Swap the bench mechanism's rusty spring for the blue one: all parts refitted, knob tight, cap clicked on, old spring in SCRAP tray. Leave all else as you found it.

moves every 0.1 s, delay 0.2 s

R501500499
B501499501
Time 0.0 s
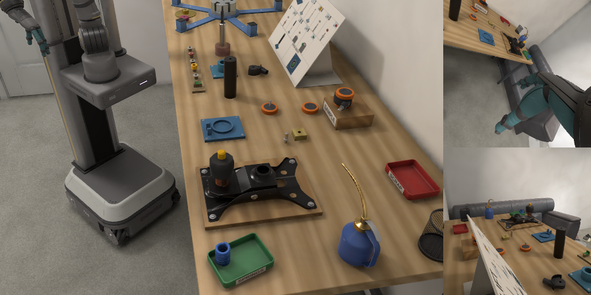C540 R362636536500600500573500432081t513490603i518589604m503590605e371604622

B502495504
R500500499 B504489507
B506483511
B508477515
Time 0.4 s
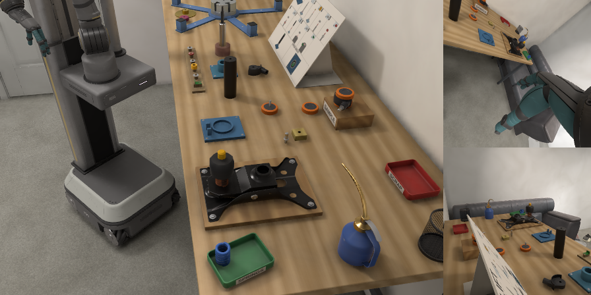C540 R363636534500600500574500433081t513490603i518589604m503590605e371604621

B510472519
B512468522
B513463525
B515459528
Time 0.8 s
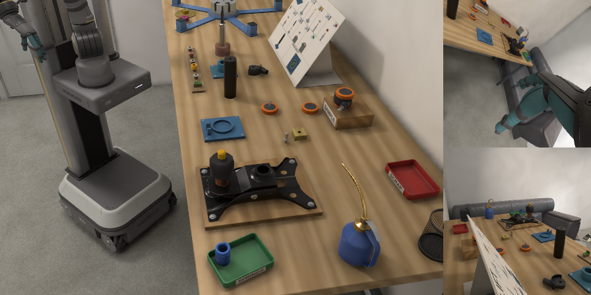C540 R363636526500600500577500436081t513490603i518589604m503590605e367604612

B517454531
B519450534
B521446537
B522443539
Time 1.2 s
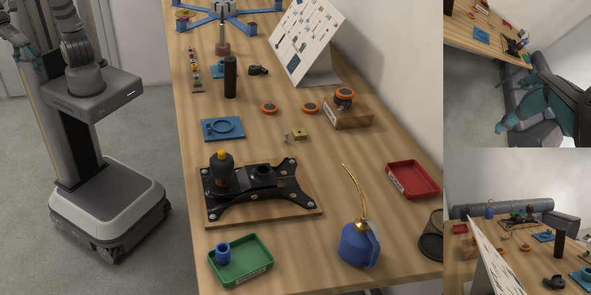C540 R365636506500600500583500443081t513490603i518589604m503590605e362604595

B523440541
B524438543
B525436544
B526434545
